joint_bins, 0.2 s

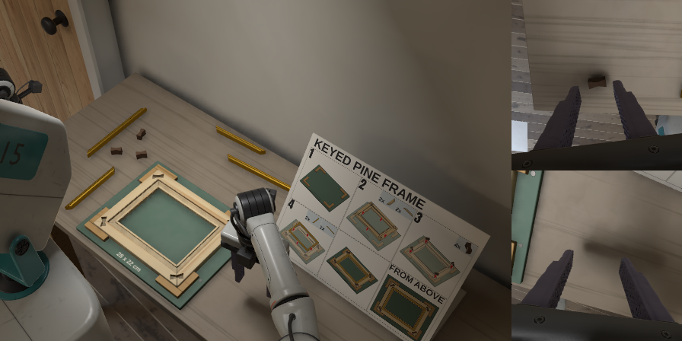R joints 101 37 -92 102 -80 92 -134, 450 -150 940, 0 0 -100, 32 -95 0, 64. L joints 118 107 -105 115 -92 104 29, 281 515 908, 0 0 -100, 33 -94 0, 46. Torso joints 309. Base. Camera 0 -657 2071, 44 49 -75, 74 -68 -1

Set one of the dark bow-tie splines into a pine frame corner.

128 128 128 128 128 128 128 128 128 128 128 128 128 127 128 91 128 128 128 128
